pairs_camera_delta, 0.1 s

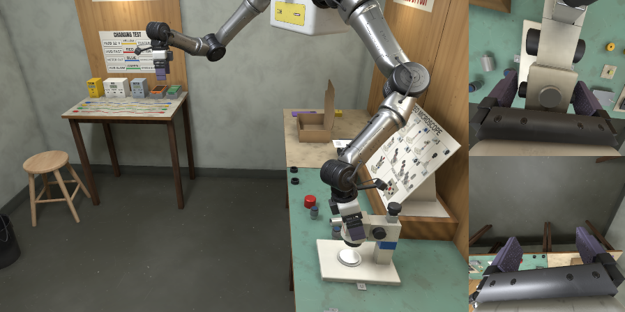R -303 -351 1433, 2 88 48, -3 -48 88, 94. L 344 193 965, 38 82 42, -10 49 -87, 94. Base. Camera 1587, -3 -87 -49

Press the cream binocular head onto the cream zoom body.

R: position x=+0 y=+0 z=+0 | L: position x=-12 y=-33 z=-15 rotation rx=-0.1 ry=+0.0 rz=+0.1 | base forward=+0 left=+0 turn_left=+0.0
